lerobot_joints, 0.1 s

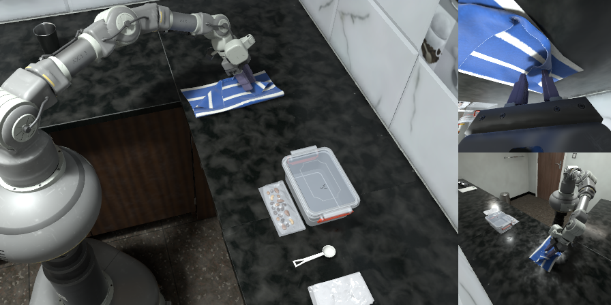R joints 2 81 -35 45 5 48 69, 694 -281 27, 7 -52 -85, 98 19 -4, 30. Torso joints 174. Camera -371 -772 1082, 56 30 -77, 48 -88 1
{"j1.pos": 1.9, "j2.pos": 81.1, "j3.pos": -35.3, "j4.pos": 44.7, "j5.pos": 5.4, "j6.pos": 48.0, "j7.pos": 69.5, "grip.pos": 32, "t1.pos": 173.8}

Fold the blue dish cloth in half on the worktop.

{"j1.pos": 2.0, "j2.pos": 82.0, "j3.pos": -35.3, "j4.pos": 44.0, "j5.pos": 5.4, "j6.pos": 47.7, "j7.pos": 69.9, "grip.pos": 32, "t1.pos": 173.8}
